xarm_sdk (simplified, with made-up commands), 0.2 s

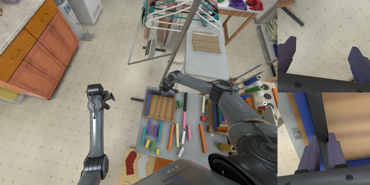R 435 -358 957, 0 0 -100, -82 57 0, 18. L 502 100 1129, 0 0 -100, 0 100 0, 94. Base. Camera 211 -23 1864, 33 -15 -93, -41 -91 0
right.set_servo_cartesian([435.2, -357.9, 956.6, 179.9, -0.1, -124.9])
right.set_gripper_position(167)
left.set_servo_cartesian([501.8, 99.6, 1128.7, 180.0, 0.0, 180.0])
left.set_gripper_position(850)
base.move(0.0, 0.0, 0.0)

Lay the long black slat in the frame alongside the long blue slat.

right.set_servo_cartesian([434.2, -357.5, 938.6, 179.9, -0.1, -124.8])
right.set_gripper_position(4)
left.set_servo_cartesian([501.8, 99.5, 1128.7, 180.0, 0.0, 180.0])
base.move(-0.2, -0.1, 0.0)
